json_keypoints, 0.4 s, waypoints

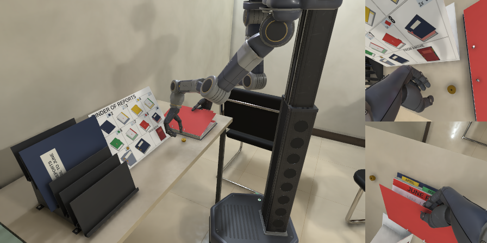R 374 -309 73, 77 58 -28, -4 -39 -92, 0, tips 15 41 124, 21 53 126, 4 52 125, -12 49 121, -27 50 109. L 443 -28 78, -46 15 -88, -88 -22 42, 20, tips 15 -29 124, 21 -64 126, 4 -64 125, -12 -65 122, -28 -67 109. Base. Camera 312 1103 739, 8 -88 -47, -100 -9 -1
{"right": {"points": [282.1, -378.6, 105.7, 374.8, -305.5, 81.8, 374.0, -313.2, 63.4], "thumb": [15.2, 41.2, 124.2], "index": [21.4, 53.2, 125.5], "middle": [4.4, 51.6, 124.6], "ring": [-12.0, 48.8, 121.2], "little": [-26.9, 49.8, 108.8]}, "left": {"points": [498.2, -45.1, 183.1, 425.6, -31.9, 86.4, 460.7, -23.2, 69.5], "thumb": [15.1, -29.4, 124.2], "index": [21.0, -64.2, 125.5], "middle": [4.1, -64.5, 125.3], "ring": [-12.5, -65.0, 121.7], "little": [-27.6, -67.2, 109.2]}, "base": [0.0, 0.0, 0.000]}

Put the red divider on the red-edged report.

{"right": {"points": [283.8, -378.4, 109.5, 375.7, -305.7, 81.5, 374.3, -314.8, 61.7], "thumb": [15.5, 37.9, 124.6], "index": [21.6, 56.6, 125.9], "middle": [4.3, 55.1, 124.8], "ring": [-12.2, 52.2, 121.5], "little": [-26.9, 52.8, 108.8]}, "left": {"points": [498.2, -45.0, 183.1, 425.8, -31.7, 86.3, 460.4, -23.1, 69.6], "thumb": [15.1, -29.8, 124.4], "index": [21.0, -64.7, 125.5], "middle": [4.1, -64.0, 125.5], "little": [-27.6, -67.1, 109.1]}}
